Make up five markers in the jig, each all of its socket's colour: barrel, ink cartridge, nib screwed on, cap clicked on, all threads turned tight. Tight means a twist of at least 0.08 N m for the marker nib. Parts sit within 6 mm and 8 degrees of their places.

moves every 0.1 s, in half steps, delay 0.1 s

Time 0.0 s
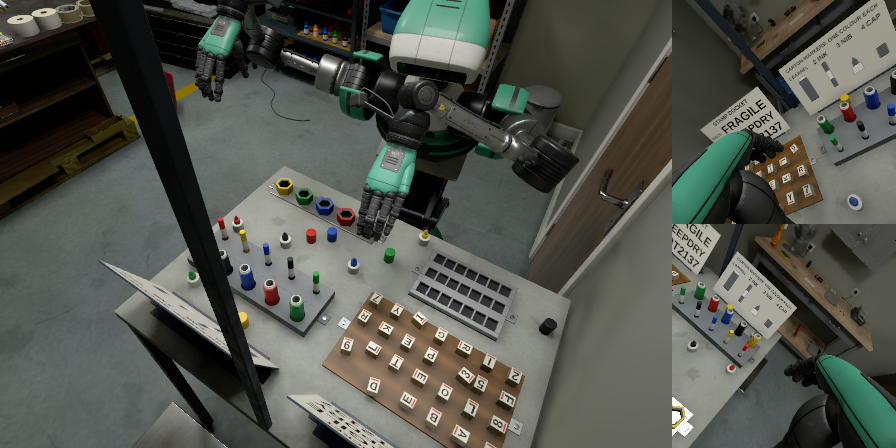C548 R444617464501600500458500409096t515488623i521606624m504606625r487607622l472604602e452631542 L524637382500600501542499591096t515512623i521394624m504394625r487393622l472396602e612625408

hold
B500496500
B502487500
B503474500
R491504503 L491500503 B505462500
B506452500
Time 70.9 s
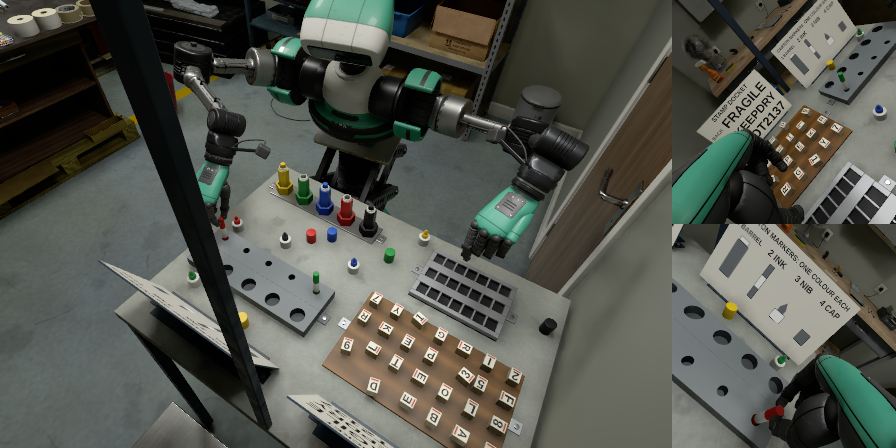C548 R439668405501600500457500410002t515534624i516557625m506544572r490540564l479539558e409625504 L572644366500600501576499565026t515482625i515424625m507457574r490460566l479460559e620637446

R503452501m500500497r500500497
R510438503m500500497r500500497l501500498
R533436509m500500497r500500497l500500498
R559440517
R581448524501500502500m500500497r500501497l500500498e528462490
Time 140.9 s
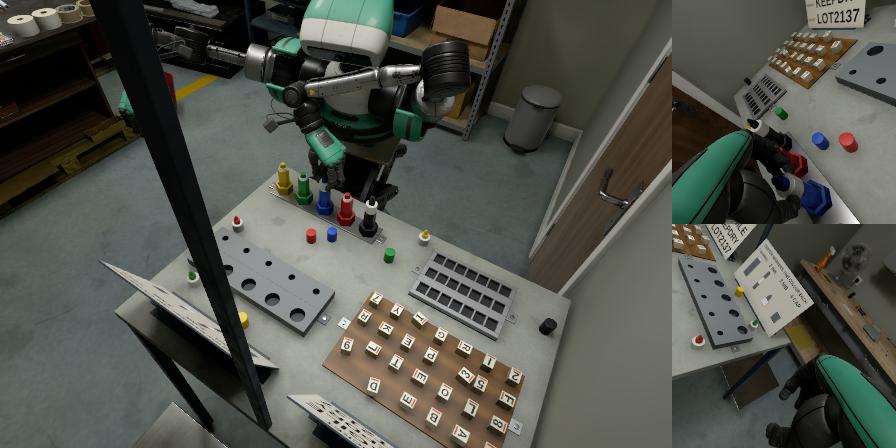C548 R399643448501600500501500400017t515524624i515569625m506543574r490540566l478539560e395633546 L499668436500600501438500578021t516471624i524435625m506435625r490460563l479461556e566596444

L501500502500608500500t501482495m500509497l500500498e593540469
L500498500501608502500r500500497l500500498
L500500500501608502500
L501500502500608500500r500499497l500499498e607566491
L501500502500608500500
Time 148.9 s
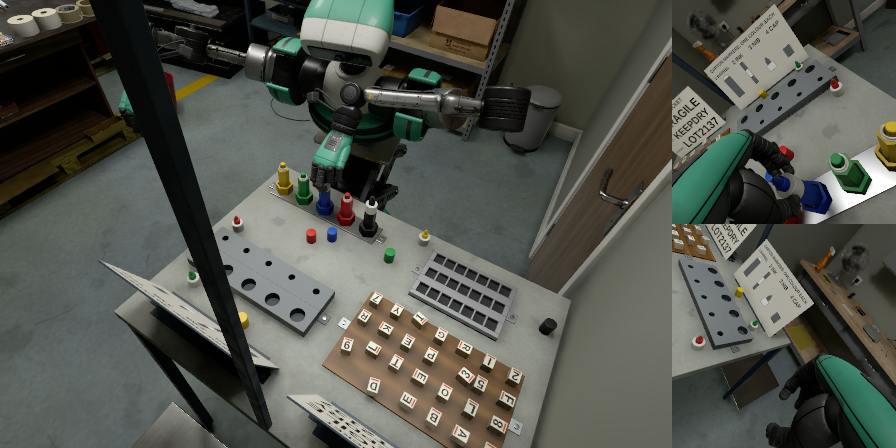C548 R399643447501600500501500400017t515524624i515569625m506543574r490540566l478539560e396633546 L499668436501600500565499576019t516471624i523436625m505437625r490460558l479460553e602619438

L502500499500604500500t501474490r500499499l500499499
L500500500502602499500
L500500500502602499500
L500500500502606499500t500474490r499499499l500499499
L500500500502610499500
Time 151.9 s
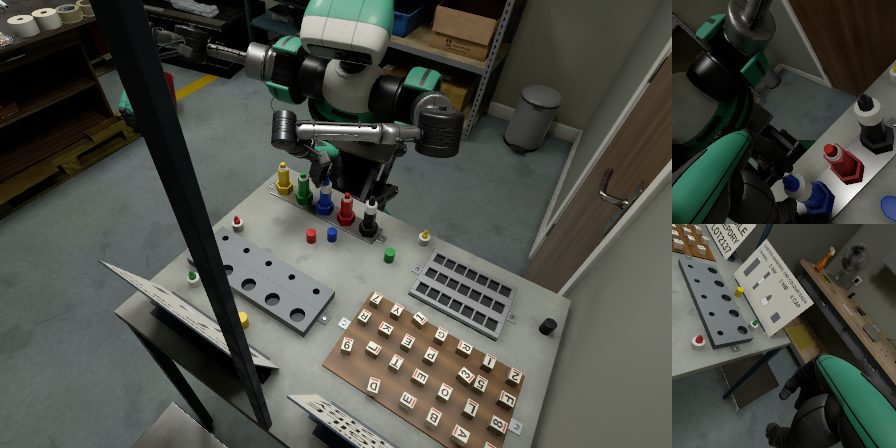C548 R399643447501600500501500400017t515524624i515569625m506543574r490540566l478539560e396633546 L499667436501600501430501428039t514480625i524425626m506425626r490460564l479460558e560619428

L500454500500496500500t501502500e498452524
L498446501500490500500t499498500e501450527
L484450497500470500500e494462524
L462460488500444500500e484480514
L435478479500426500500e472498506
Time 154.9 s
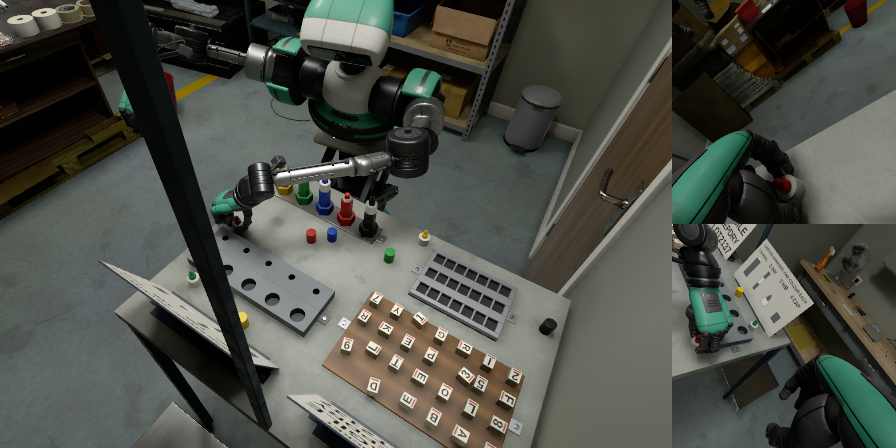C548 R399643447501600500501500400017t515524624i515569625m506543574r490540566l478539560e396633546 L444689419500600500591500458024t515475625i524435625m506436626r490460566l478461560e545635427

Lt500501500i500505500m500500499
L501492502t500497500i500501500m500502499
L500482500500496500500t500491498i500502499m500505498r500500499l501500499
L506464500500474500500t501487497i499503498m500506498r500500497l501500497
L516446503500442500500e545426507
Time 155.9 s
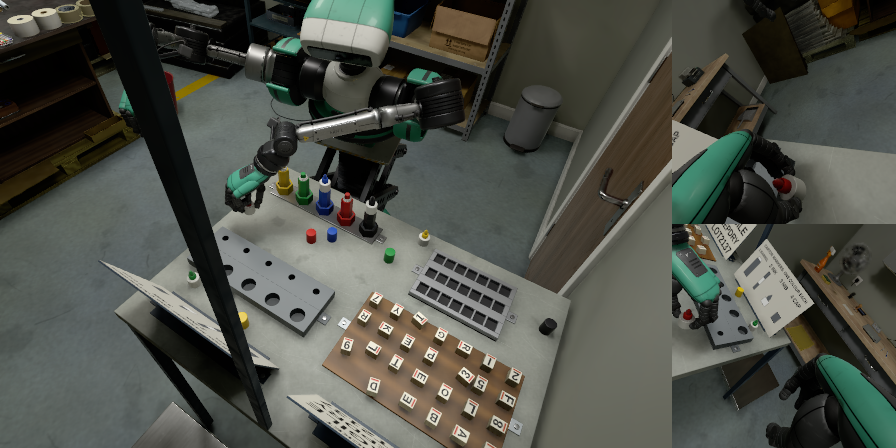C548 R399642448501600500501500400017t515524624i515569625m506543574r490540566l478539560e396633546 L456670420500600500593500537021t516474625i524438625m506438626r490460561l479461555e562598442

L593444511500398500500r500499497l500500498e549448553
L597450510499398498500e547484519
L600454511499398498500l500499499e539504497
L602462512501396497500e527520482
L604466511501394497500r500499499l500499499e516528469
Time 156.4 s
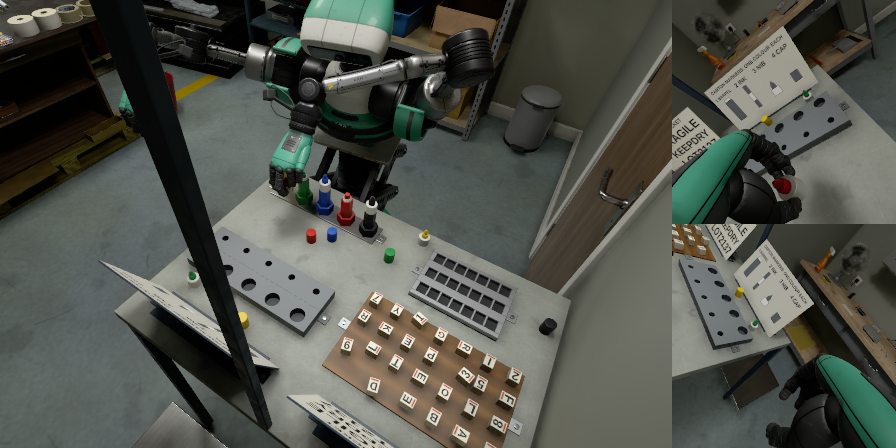C548 R399643447501600500501500400017t515524624i515569625m506543574r490540566l478539560e396633546 L482657423499600500526500596021t516474625i524438625m507438626r490459557l479460552e574593448

L605476513501392497500e506528470
L602488512501390497500
L594506513503390497500r499499499l500499499
L578524510503392497500e484494504
L556536508503402497500e474492505
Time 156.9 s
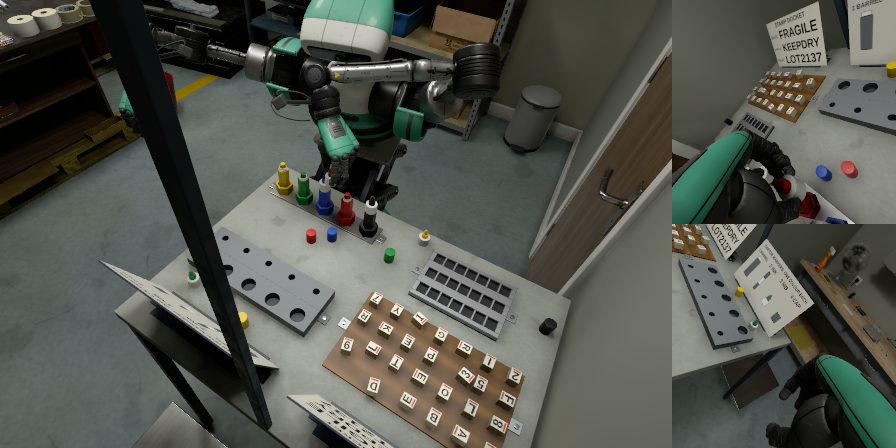C548 R399642448501600500501500400017t515524624i515569625m506543574r490540566l478539560e396633546 L509655426498600500427499569021t516474625i524438625m507438626r490458556l478459551e575596445

L532536506503426497500e471494502
L512528504503452497500
L503516503501478497500
hold
L500500500502500499500
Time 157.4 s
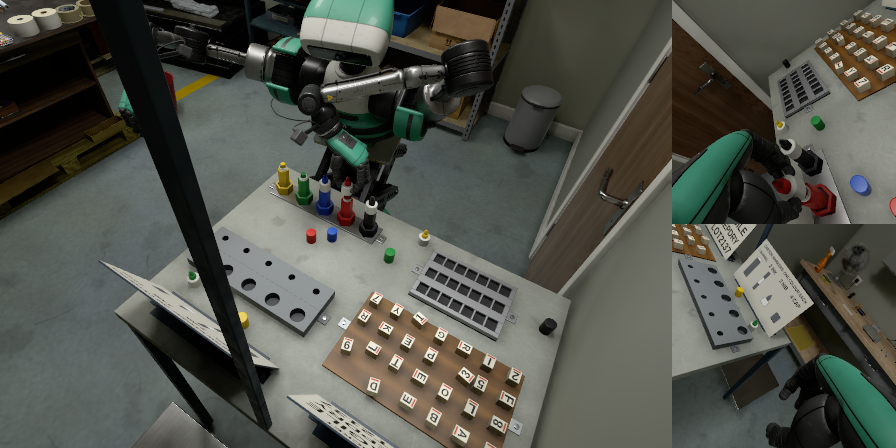C548 R399643447501600500501500400017t515524624i515569625m506543574r490540566l478539560e396633546 L513661427500600500407500536021t516474625i524438625m507438626r490458556l478459551e571595445

hold
hold
L503502501504500499500
L503508501507500495500t501486496m499509496r500499500
L502512499507500495500
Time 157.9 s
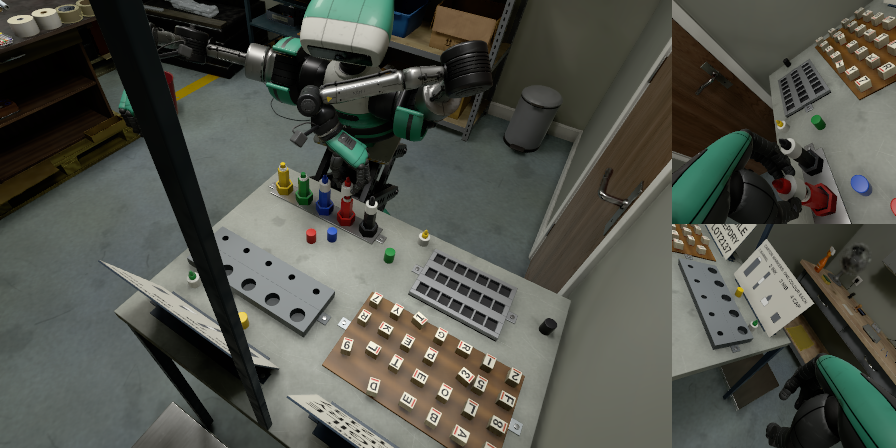C548 R399642448501600500501500400017t515524624i515569625m506543574r490540566l478539560e396633546 L514662427501600502407500536021t516474625i524438625m507438626r490458556l478459551e570596444

L502514499
L500514500
L500516500
L500514500
L500510500
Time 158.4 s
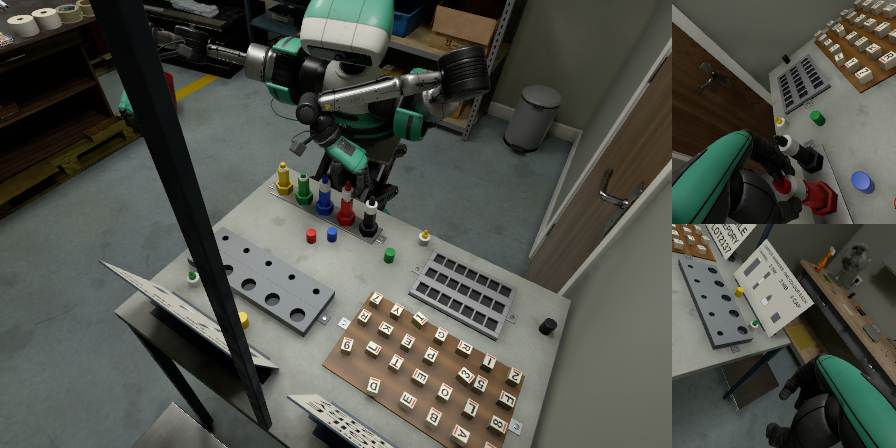C548 R399642448501600500501500400017t515524624i515569625m506543574r490540566l478539560e396633546 L514666427503600505407501536020t516474624i524438625m506439625r490457556l478459551e569597443

L500506500500504500500
L501502502500512500500
L500502500500538500500
L499502498500568500500
L500502500502592499500e557504505
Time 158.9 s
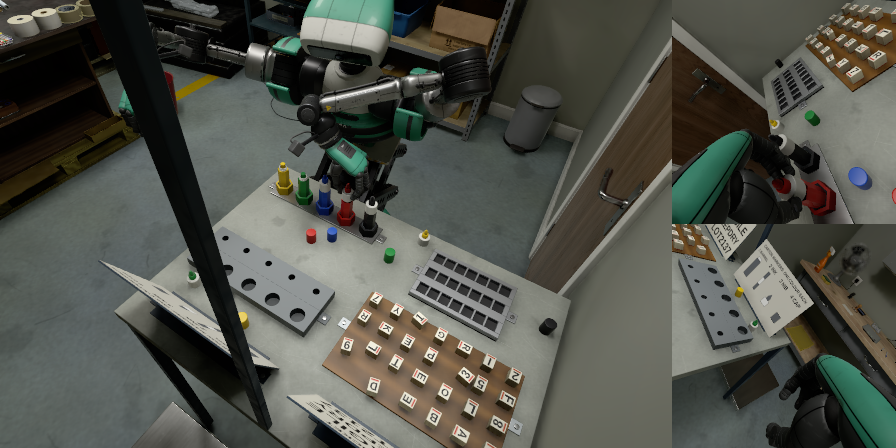C548 R399642448501600500501500400017t515524624i515569625m506543574r490540566l478539560e396633546 L514667427503600504415501553020t516473624i524438625m506439625r490457556l478459551e573598442

L498502501502604499500e575524494
L498502501500610500500
L498502501500610500500e602572476
L499502503500610500500e607592478
L501502502501610502500
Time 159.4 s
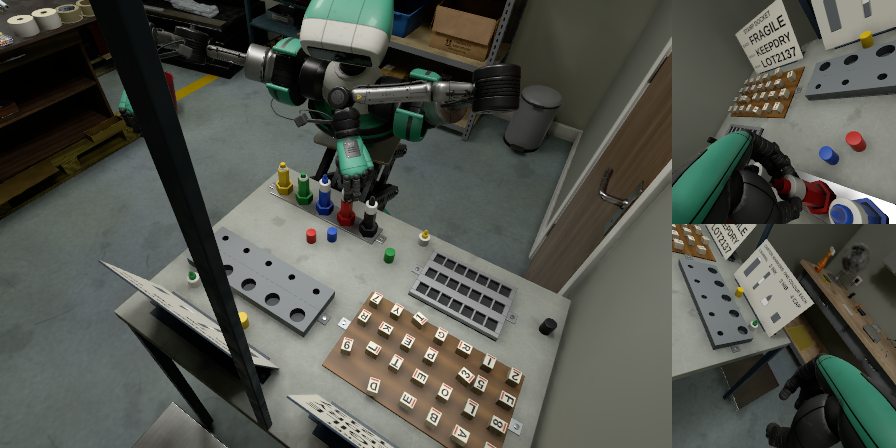C548 R399642448501600499501499400017t515524624i515569625m506543574r490540566l478539560e396633546 L513667427506600501493500600020t516473624i524438625m506439625r490457556l478459551e596611439

L501502502498612501500t499486497i499505499m500508497
L499502503498612501500
L499502503500610500500
L501504502501610502500
L501504502501610502500
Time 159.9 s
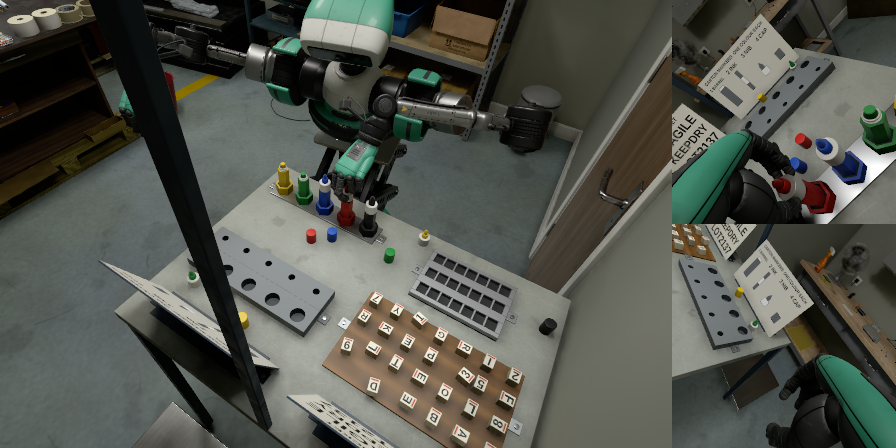C548 R399642448501600499501499400017t515524624i515569625m506543574r490540566l478539560e396633546 L513667427503600496586499551020t516473625i523437625m506439625r490457556l478459551e617631444

L501502502501610502500e510524503
L501502502501612502500
L501502502501612502500
L501504502500610500500e452496460
L501504502500610500500
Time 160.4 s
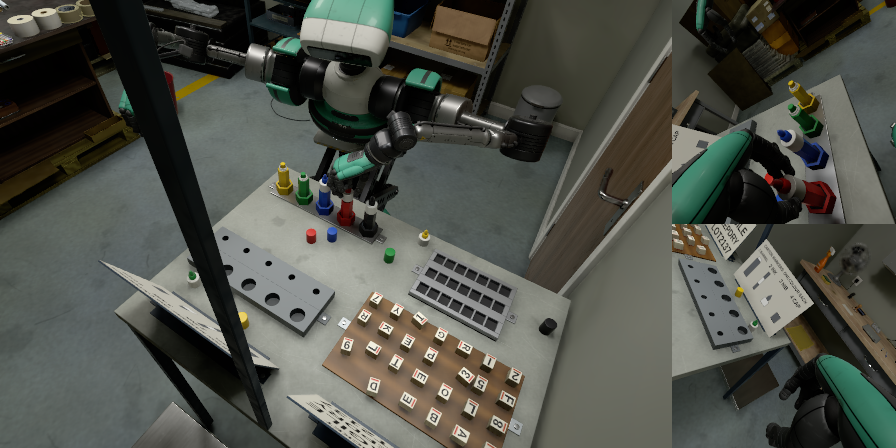C548 R399642448501600500501499400017t515524624i515569625m506543574r490540566l478539560e395633546 L513667427498600495594500465020t516473625i523437625m506439625r490457556l478459551e613634440

L501502502502612499500e425488451
L501502502502612499500
L501502502502612499500e412490457
L503502501502612499500
L500502500502610499500e414484474
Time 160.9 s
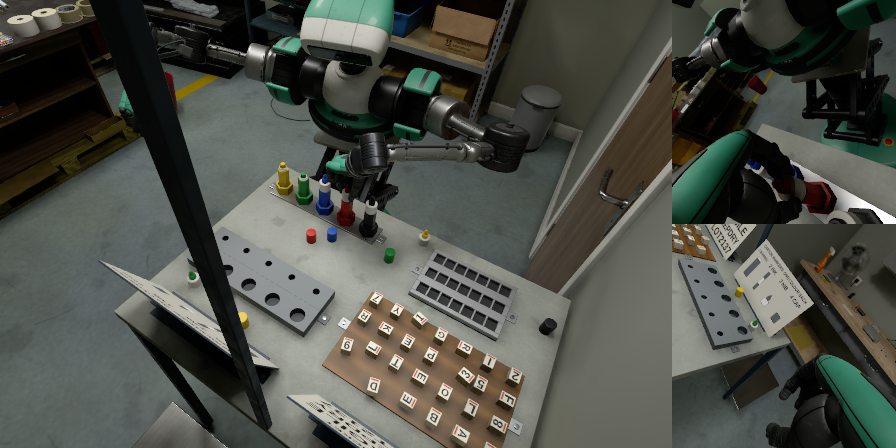C548 R399643448501600500501500400017t515524624i515569625m506543574r490540566l478539560e396633546 L513667427495600500521501402020t516474625i523438625m506439625r490457556l478459551e592632428

L500502500500608500500
L501502502499600498500e429468492
L502502499499586498500e442436510
L502502499499552498500e467440516
Lt498486496
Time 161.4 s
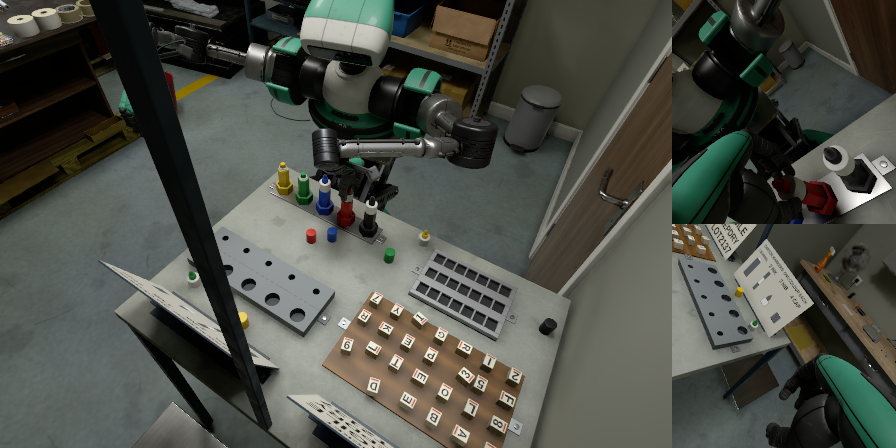C548 R399643448501600500501500400017t515524624i515569625m506543574r490540566l478539560e396633546 L514667427496600504440501420020t516474625i523438625m506439625r490457556l478459551e576621428

hold
hold
L501502502500498500500t499489498i500504499m500506498
L499502503500496500500t500496499i500501499m500502499
L498502501500494500500t501500500i500499500m500499500
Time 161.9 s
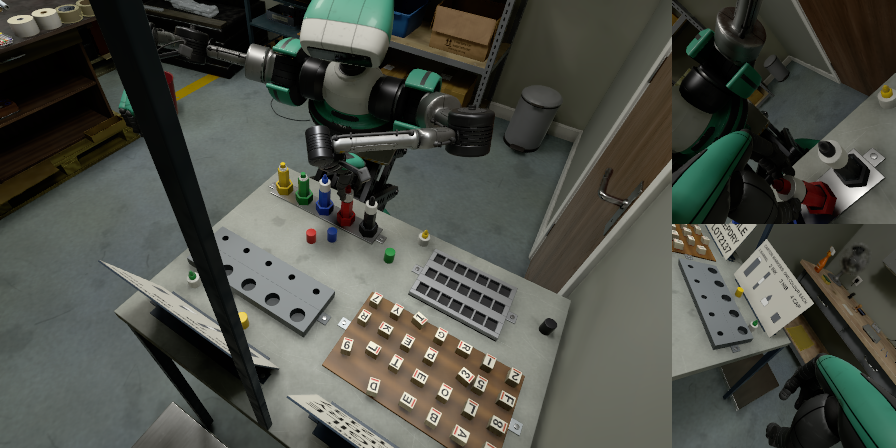C548 R399642448501600500501500400017t515524624i515569625m506543574r490540566l478539560e396633546 L514667427497600504438501421021t515474625i524438625m506439625r490457556l478459551e576621428

L500502500500488500500t500501500i500498500
L500500500500462500500t500502500i500498500m500498500e518500502
L501500502499434498500t500502500i500497500m500498500
L503498501499410498500t500505500i500494500m500493500r500501501l500501501e558498513
L502498499499398498500i500493500m500491500r500500503
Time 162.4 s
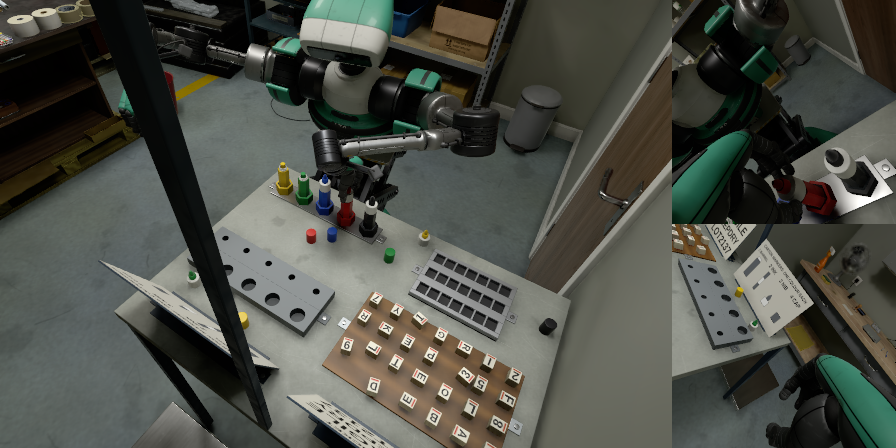C548 R399643448501600500501500400017t515524624i515569625m506543574r490540566l478539560e396633546 L514668427497600501478501402029t515478625i524433625m506435626r490457556l478459551e584621429

L500498500499392498500t500502500r500502506l501502505e581506524
L500498500502392499500t500499500r500501503l501501504
L500498500502392499500r500503504
L500498500502392499500r500502504l500500502
L500498500499392498500
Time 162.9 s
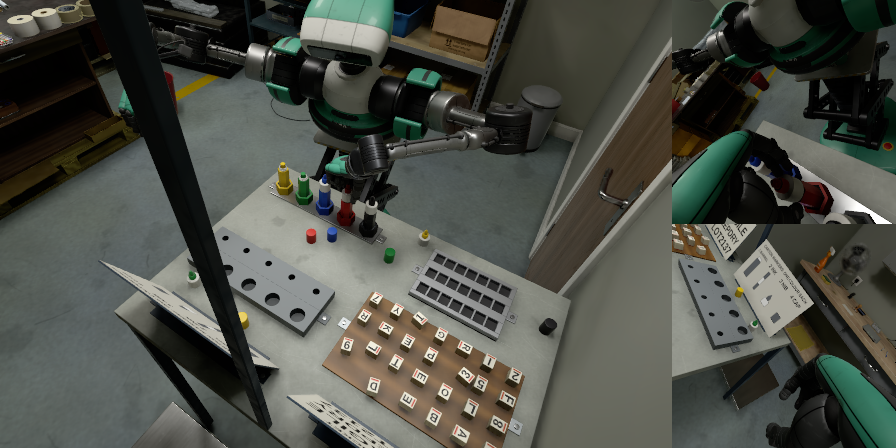C548 R399642448501600500501500400017t515524624i515569625m506543574r490540566l478539560e396633546 L514667427500600500562500421036t515479625i524428625m506427626r490460562l478461555e605625437

L500496500500394500500l500500502
L500498500500394500500r500499501
L500498500501392502500r500499501l501500502
L499498503501394502500e530516525
L499498503500396500500r500500501e511512507
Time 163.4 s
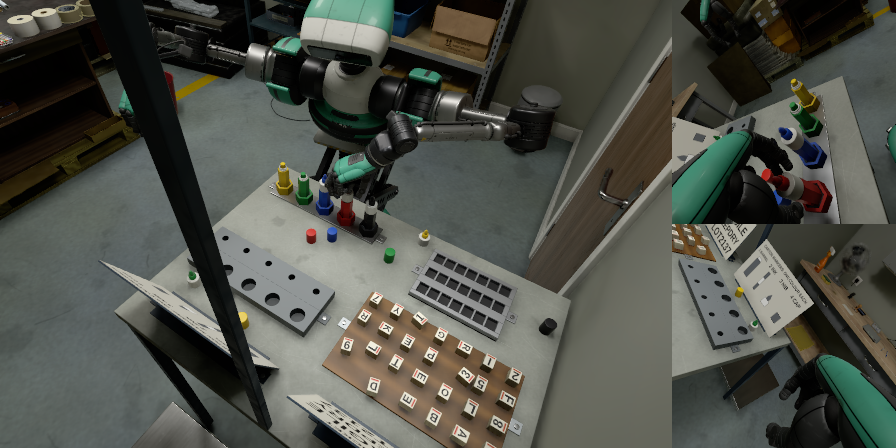C548 R399642448501600500501500400017t515524624i515569625m506543574r490540566l478539560e396633546 L514667427500600501600500507036t515479625i524428625m506427626r490460565l478461558e619629447

L500500500500394500500l500500501
L499500498500392500500e472474482
L498498501500392500500
L498498501500392500500e426446461
L499498498499390498500
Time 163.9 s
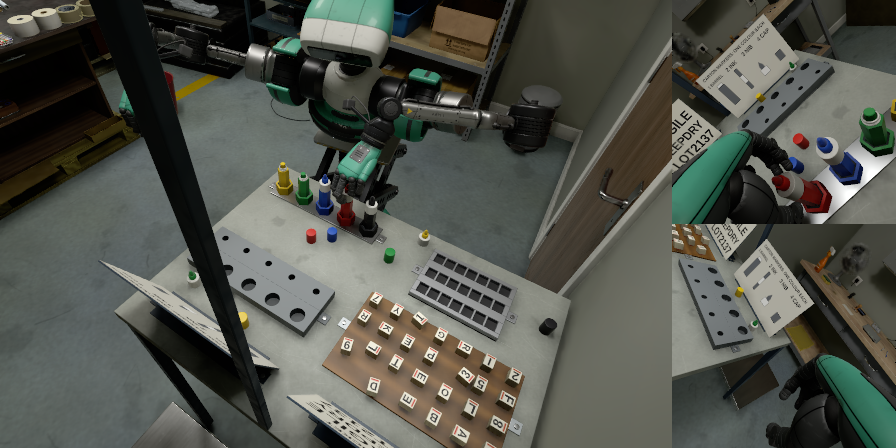C548 R399642448501600500501500400017t515524624i515569625m506543574r490540566l478539560e396633546 L514667427500600501551499586036t515479625i524428625m506427626r490460566l478461559e610622442

L499500498499390498500
L500500500499392498500e390430482
L500500500501392497500e392432496
L500498500501390497500
L501500502501392497500e408458505
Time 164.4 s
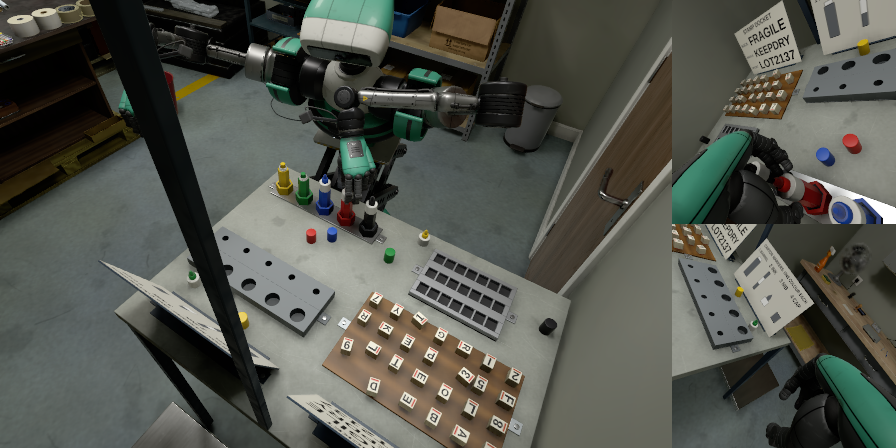C548 R399643448501600500501500400017t515524624i515569625m506543574r490540566l478539560e396633546 L513667427499600501456499590036t515479625i524428625m506427626r490460566l478461560e584607437

L501500502501402497500e424462514
L502498499499416498500e442470517
L500498500500448500500
L500498500500480500500e488492507
hold
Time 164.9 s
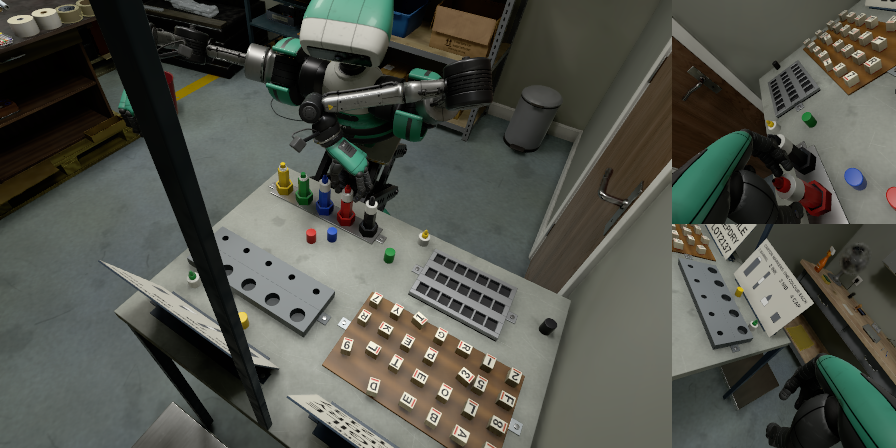C548 R399643448501600500501500400017t515524624i515569625m506543574r490540566l478539560e395633546 L513667427500600500409500540036t515479625i524428625m506427626r490460566l478461560e572600440

hold
hold
hold
L503500501500502500500t500494500i500504500m500506500
L503500501500504500500
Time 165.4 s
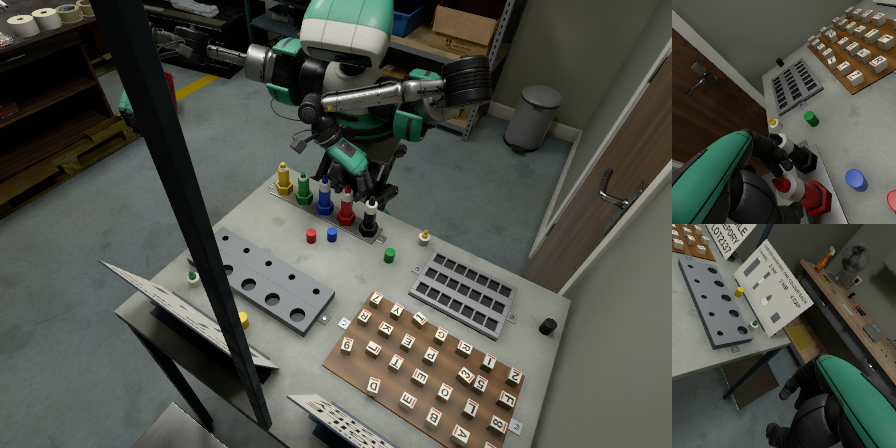C548 R399642448501600500501500400017t515524624i515569625m506543574r490540566l478539560e395633546 L513667427500600500409500541034t515478625i524429625m506429626r490460566l478461560e572600440

L500500500500504500500t500494500i500504500m500506500
L500500500500506500500t500495500i500504500m500505500
L500500500500506500500i500504500
L500500500500512500500t500498499i499500500m500501499
L500500500500538500500t500491497i499502499m500504498r500500499l501500499
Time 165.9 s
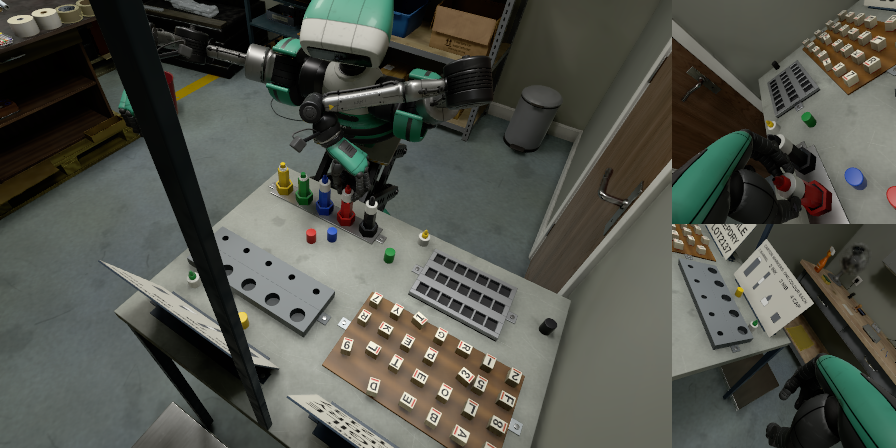C548 R399642448501600500501500400017t515524624i515569625m506543574r490540566l478539560e395633546 L513667427500600500412500547023t515473625i524434625m506435626r490460566l478461560e573600440

L501500502500568500500t501483495i499506498m500507497r500500497l501500497
L501500502500590500500t501480493i499509497m500510496e563510503
L502500499500602500500t501481494r500500497l501500497
L501500502500606500500i499509498r500500497
L501500502500608500500r500500497l500500498e603574491
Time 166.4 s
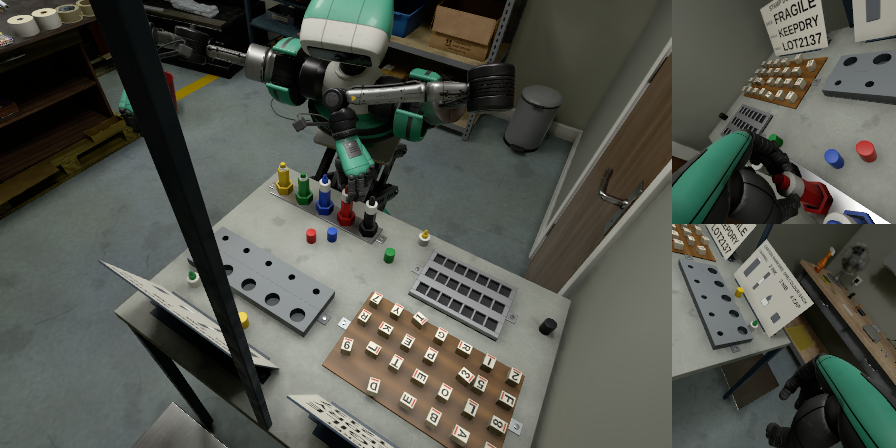C548 R399642448501600499501499400017t515524624i515569625m506543574r490540566l478539560e396633546 L513667427500600501472499596020t516470624i523434625m506436625r490460562l479461556e590606440

L500500500500608500500r500500497l500500498e605596492
L502500499500608500500
L503500501500608500500t500482494r500499497l500499498
L501500502500608500500
L500500500500608500500
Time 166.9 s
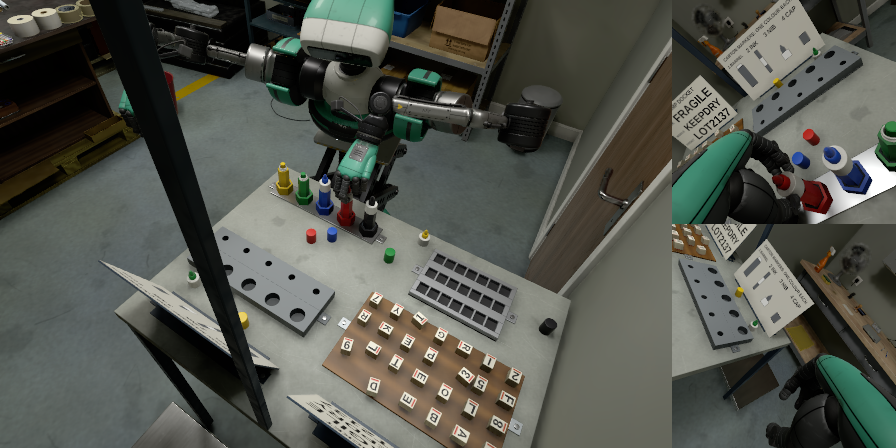C548 R399642448501600500501500400017t515524624i515569625m506543574r490540566l478539560e396633546 L514667427501600500565499576020t516470624i524434625m506436625r490460558l479460553e614629443

L500500500503608501500r500499498l500499499e533538520
L500500500503608501500
L500500500503608501500
L500500500500610500500r499498499l500499499
L500500500500610500500
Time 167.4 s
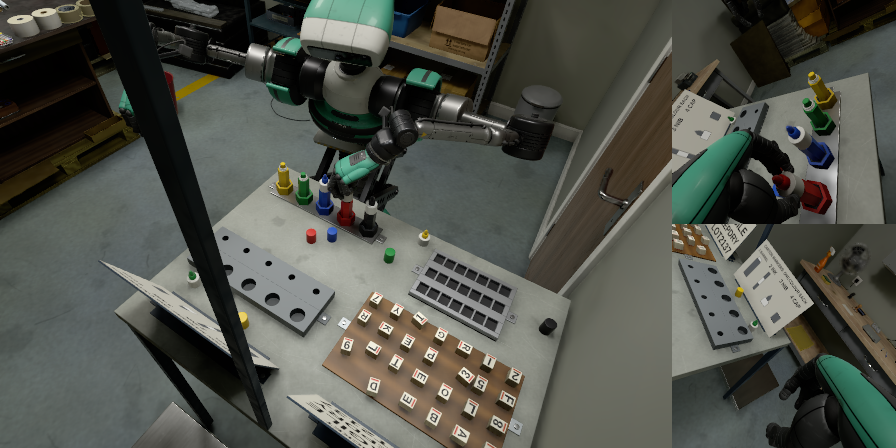C548 R399642448501600500501500400017t515524624i515569625m506543574r490540566l478539560e396633546 L514668427501600500599499488020t516470624i524434625m506436625r490458556l478459551e616635443

L498500501500610500500e441488455
L498500501500610500500
L500500500500610500500
L501500502500608500500e416488456
L500500500500608500500
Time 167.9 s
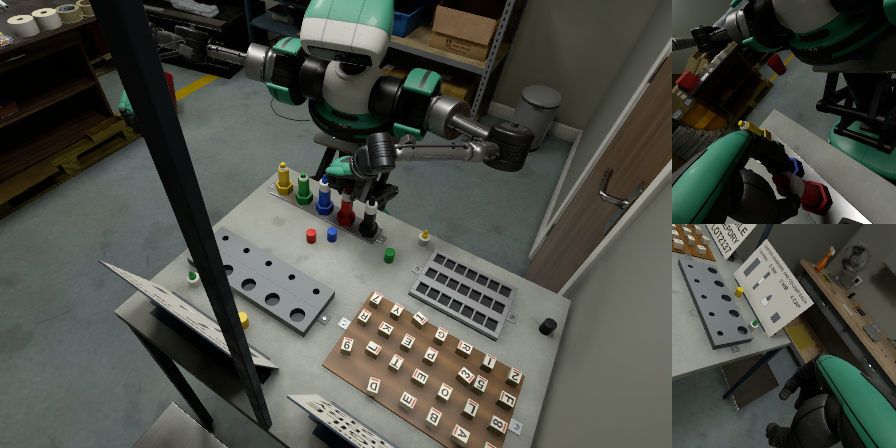C548 R399643447501600500501500400017t515524624i515569625m506543574r490540566l478539560e396633546 L514668427500600501544501410020t516470624i524434625m506436625r490457556l478458551e598632431

L500500500499608498500e411484470
L500500500499608498500e413484478
L501500502497608499500e423478487
L500500500497598499500e436446506
L500500500497582499500e449416523
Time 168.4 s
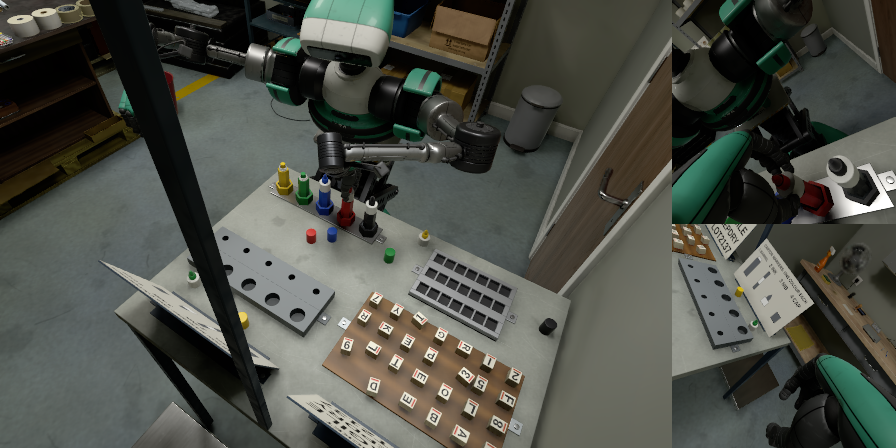C548 R399643447501600500501500400017t515524624i515569625m506543574r490540566l478539560e396633546 L513668427499600501452501412020t516470624i524434625m506436625r490457556l478458551e577626426

L502498499497550499500e471438521
hold
hold
L502500499
hold
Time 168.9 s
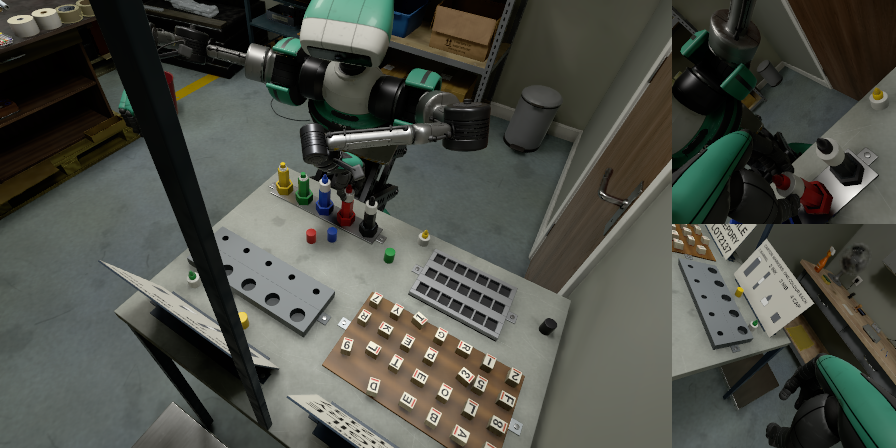C548 R399642447501600500501500400017t515524624i515569625m506543574r490540566l478539560e396633546 L514668427500600500434500425020t516470624i524434625m506436625r490457556l478458551e574618429

Lt500487496i499507498m500507498
L501500502500498500500t500495499i500502499m500502499
L500500500500496500500t500501500i500499500m500499500
L500500500500494500500t500501500m500499500
L500500500500486500500t500501500i500498500m500498500
